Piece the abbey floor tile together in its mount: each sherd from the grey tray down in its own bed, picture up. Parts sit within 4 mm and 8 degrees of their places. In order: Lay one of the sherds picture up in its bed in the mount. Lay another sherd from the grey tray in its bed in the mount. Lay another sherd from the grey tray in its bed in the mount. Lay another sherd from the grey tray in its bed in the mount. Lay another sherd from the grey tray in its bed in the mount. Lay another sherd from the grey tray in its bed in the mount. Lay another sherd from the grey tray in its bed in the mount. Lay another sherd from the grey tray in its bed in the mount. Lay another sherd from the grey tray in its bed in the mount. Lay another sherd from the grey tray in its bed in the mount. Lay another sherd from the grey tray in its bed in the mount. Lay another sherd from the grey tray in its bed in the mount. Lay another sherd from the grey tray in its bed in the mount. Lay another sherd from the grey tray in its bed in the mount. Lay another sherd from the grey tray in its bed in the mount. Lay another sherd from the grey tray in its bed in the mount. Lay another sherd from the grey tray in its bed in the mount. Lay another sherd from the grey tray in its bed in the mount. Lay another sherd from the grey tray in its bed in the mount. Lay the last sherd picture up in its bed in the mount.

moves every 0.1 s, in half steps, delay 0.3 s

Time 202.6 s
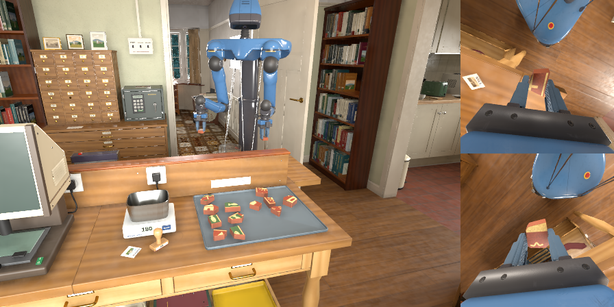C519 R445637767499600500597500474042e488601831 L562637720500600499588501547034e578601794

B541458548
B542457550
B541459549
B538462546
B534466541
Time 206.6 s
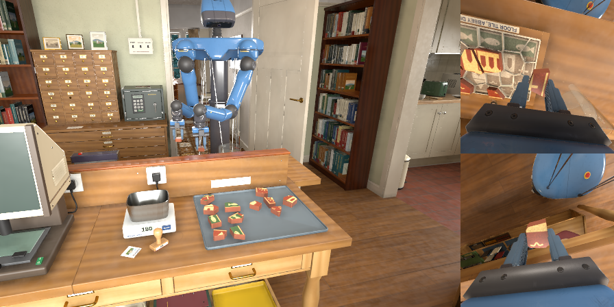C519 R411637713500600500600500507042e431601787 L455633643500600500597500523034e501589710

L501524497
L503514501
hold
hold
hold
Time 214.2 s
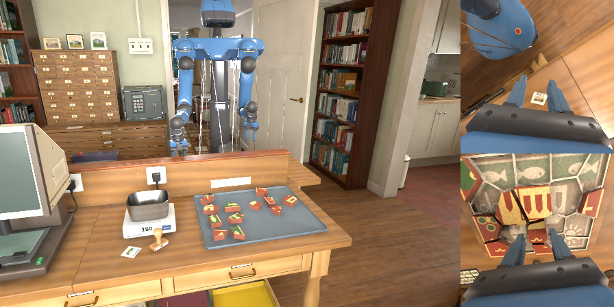C519 R428643622500600499594500534050e426585702 L537638706500600500585500447042e528601782

R478496625500492500500
R478498625497492499500
R478500625496492500500
R477500623496492500500
R477500623497490502500
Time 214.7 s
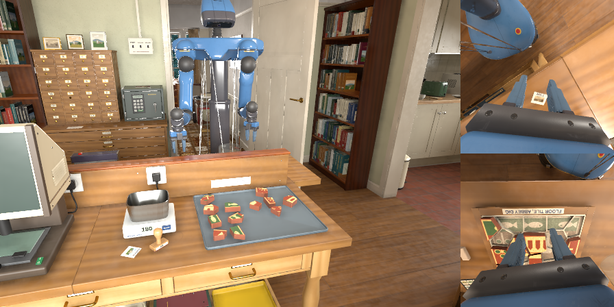C519 R423638652500600499591500541050e424600727 L537638706500600500585500447042e528601782

R478500625499490503500
R478500625503492501500
R478498625504492500500
R479498615504492500500
R483500597
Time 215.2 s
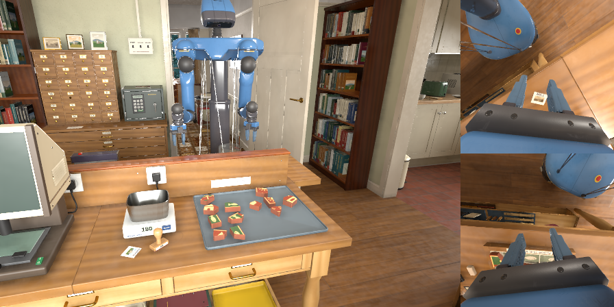C519 R416638689500600495587503549050e425606767 L537638706500600500585500447042e528601782

R488500573505498502500
R494500542507500501500
R496502518
hold
R500500500
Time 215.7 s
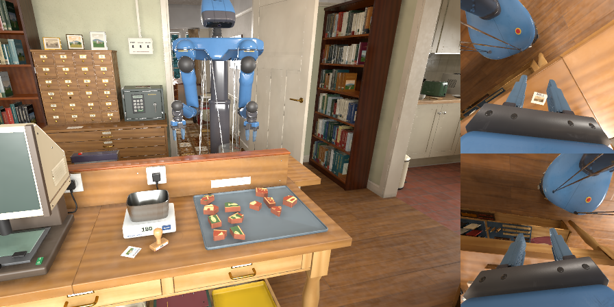C519 R412638713500600499585501552050e431601788 L537638706500600500585500447042e528601782

hold
hold
B499501499
B496504494
B491510486
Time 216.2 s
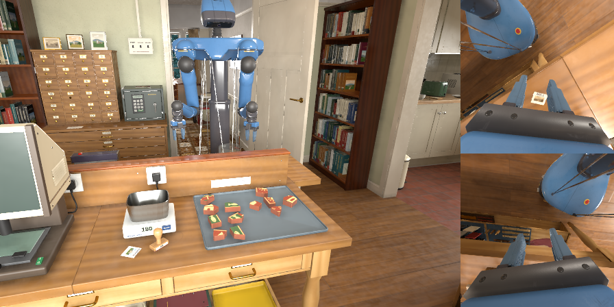C519 R412638713500600500586500552050e431601788 L537638706500600500585500447042e528601782

B485516478
B480521472
B477526466
B474530460
B471533456
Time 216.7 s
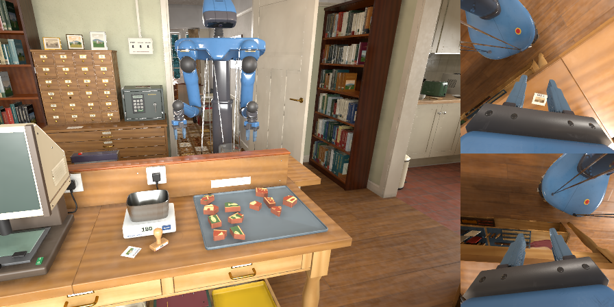C519 R414638720500600500588500547050e435601793 L538638707500600500582500442042e533601784

B469535453
B468537451
B468537450
B468537450
B469535452
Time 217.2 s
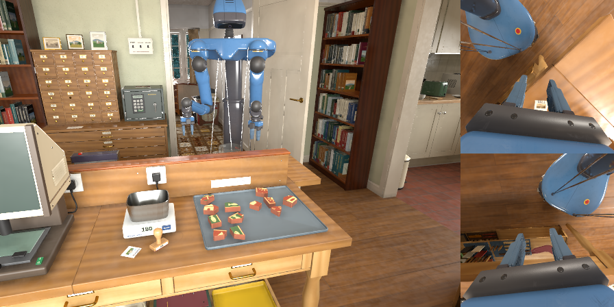C519 R427638749500600500595500531050e462601817 L546638713500600500570500428042e556601789

B471533456
B474530460
B477526465
B481521470
B485516477
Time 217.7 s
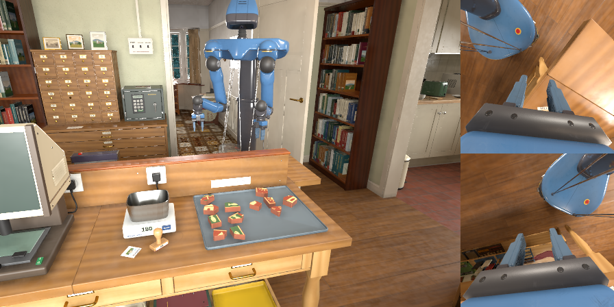C519 R442638771500600499599500515050e485601832 L554638717500600500557500418042e574601790

B490511485
B495505492
B498502497
B498503497
B496508493
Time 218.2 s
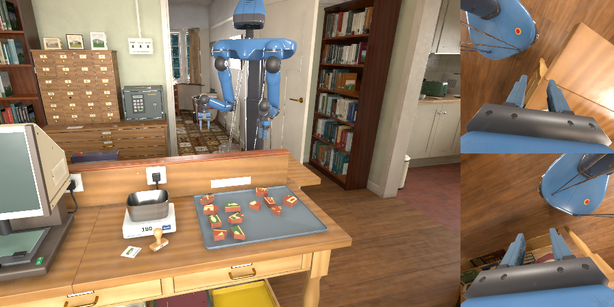C519 R452638782500600500600501506050e502601839 L559638718500600500550500413042e586601789

B493512489
B490516486
B489519483
B487523479
B486526476
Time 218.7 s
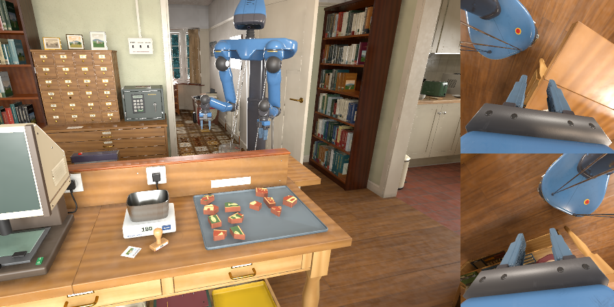C519 R456638785500600500600500503050e509601841 L561638717500600500547500412042e591601788

B484528473
B483531470
B481534468
B480537466
B479539464
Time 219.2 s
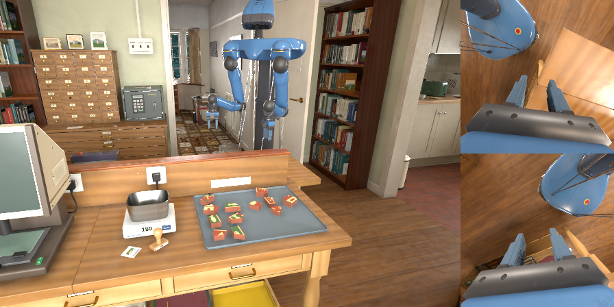C519 R469638791500600500600500494050e524601842 L568638715500600500539500408042e602601783

B478541462
B477542460
B477543459
B477545458
B476546457
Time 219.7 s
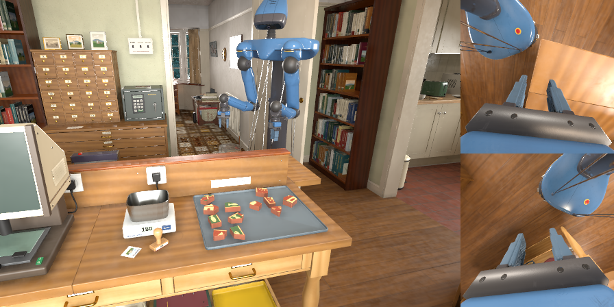C519 R494638800500600500598500479050e559601842 L580638709500600500525500403042e626601771

B475546457
B475545458
B476545458
B476545458
B477544459
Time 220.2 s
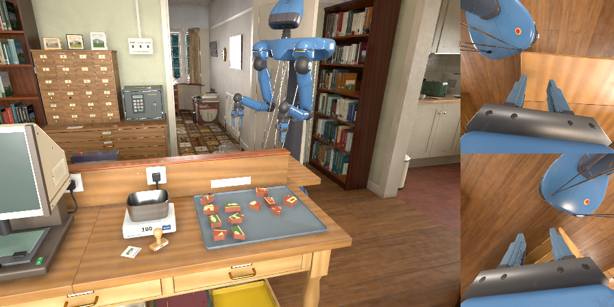C519 R519638805500600500594500465050e586601837 L591638702500600500510500401042e643601758

B477542460
B478540462
B479539464
B480537465
B481534468
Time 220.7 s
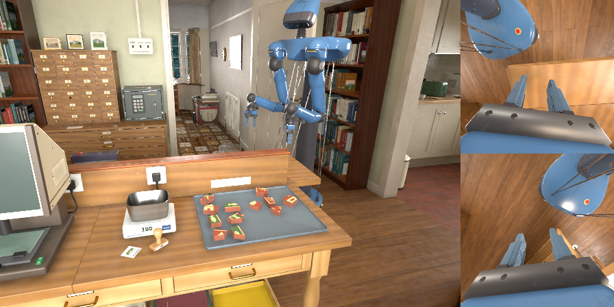C519 R546638805500600500587500450050e618601827 L601638693500600500494500400042e662601740

B482531470
B484529473
B486526476
B488522479
B489519482
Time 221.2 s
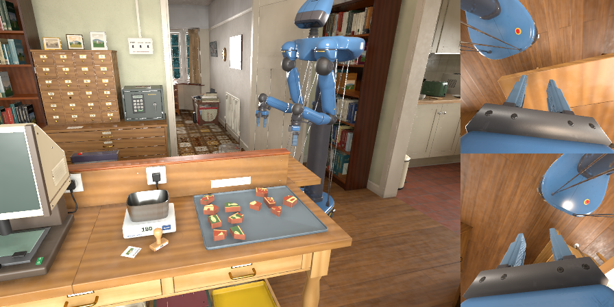C519 R568638803499600500580500440050e642601815 L608638685500600500482500402042e675601723

B491515485
B493511489
B496508493
B498504496
B499502499
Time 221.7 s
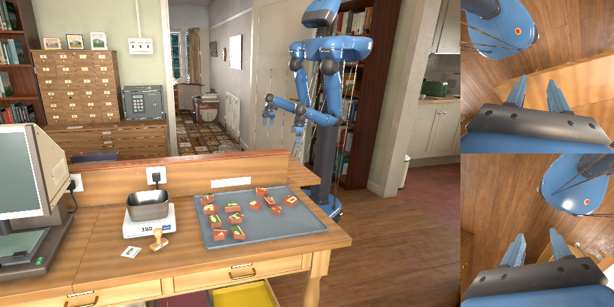C519 R580638800499600500575500434050e657601806 L612638679500600500475500403042e682601711

B500503500
B500506499
B499509498
B498512498
B498516498
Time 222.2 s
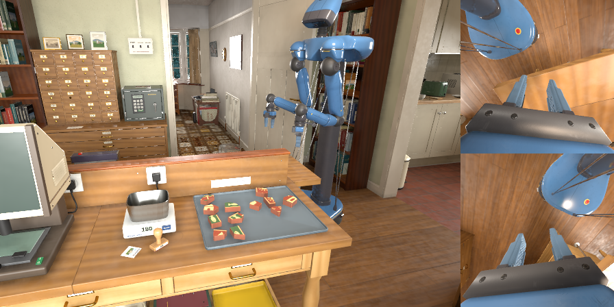C519 R581638800500600500575500434050e658601804 L612638679500600500474500403042e682601709

B498519497
B498522497
B498524497
B498527496
B497530495
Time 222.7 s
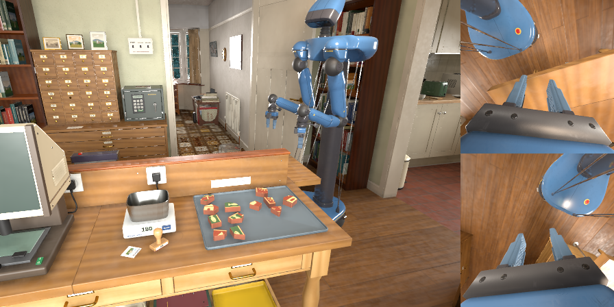C519 R585638793500600500574500433050e661601797 L614638671500600500473500404042e684601702

B497532495
B496535495
B496537494
B496540494
B496542494
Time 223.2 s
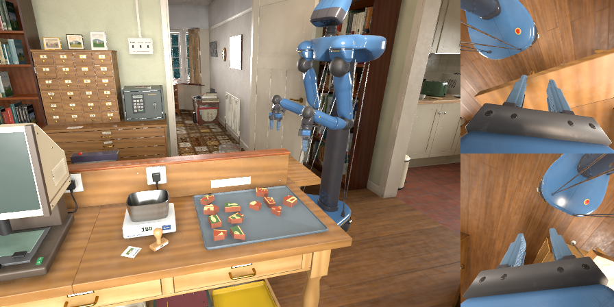C519 R591638778500600500573500432050e667601783 L618638657500600500472500404042e688601687

B496544494
B496546493
B496548492
B495550492
B495552493
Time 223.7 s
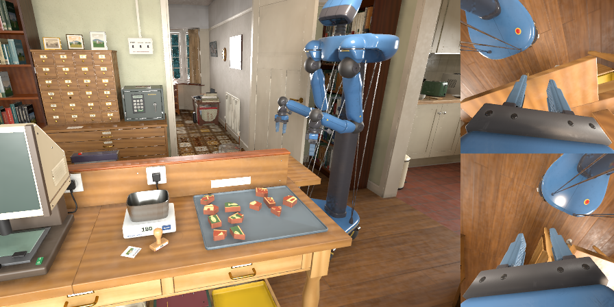C519 R600638756500600500571500430050e677601756 L624638634500600500469500405042e696601661

B495553492
B495554492
B495555492
B495556492
B495557491
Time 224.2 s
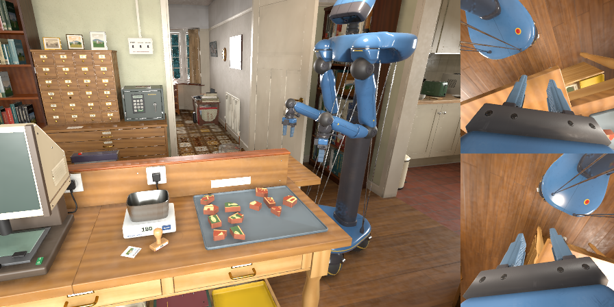C519 R609638731500600500569500428050e686601729 L629638607500600500466500406042e702601632

B495558491
B495559491
B494559491
B494558491
B494558491
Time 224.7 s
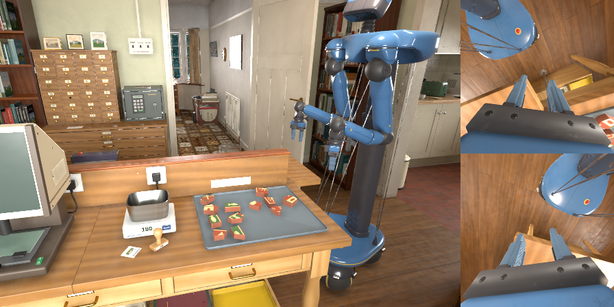C519 R618638705500600500567500426050e694601704 L634638581500600500463500407042e707601607

B495558491
B495558491
B495558491
B495558492
B495557492
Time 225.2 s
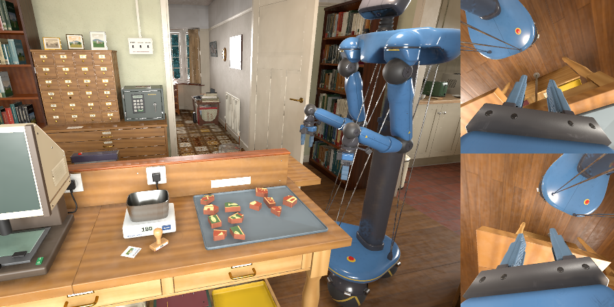C519 R627638676500600500564500423050e702601672 L639638552500600500460500408042e712601575

B495555492
B495553492
B495552492
B495552492
B495550492
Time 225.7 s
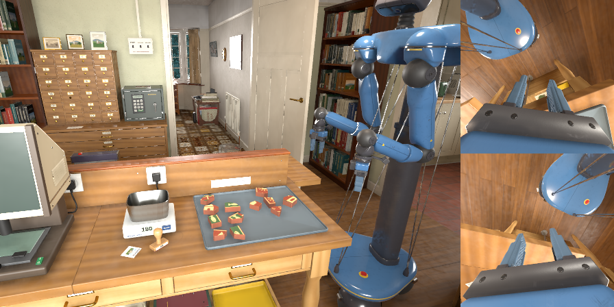C519 R634638647500600500562500421050e710601641 L642638523500600500457500410042e716601544

B495548493
B496546493
B496544493
B496542494
B496540494
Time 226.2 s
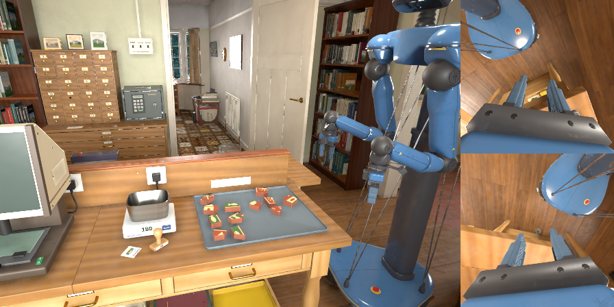C519 R640638622500600500560500420050e716601613 L645638497500600500455500411042e719601515

B497537494
B497535495
B497532496
B497530495
B497527495
